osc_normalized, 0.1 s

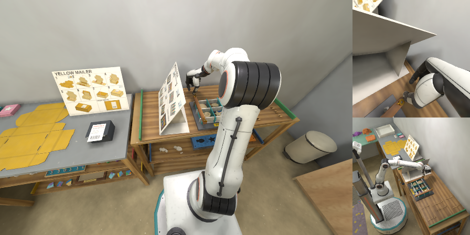R 701 -84 118, -1 0 -100, 90 43 -1, 15, tips 25 41 176, 22 94 178, 9 62 105, -14 57 94, -30 55 85. Base. Camera 18 144 652, 64 -10 -77, -16 -99 0

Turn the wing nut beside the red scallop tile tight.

[-0.035, -0.046, 0.002, 0.000, 0.000, 0.000, 0.79, 0.000, 0.000, 0.000, 0.000, 0.000, 0.000, 0.000, 0.000, 0.000, 0.000, 0.000, 0.000, 0.000, 0.000, 0.000, 0.000, 0.000, 0.000]
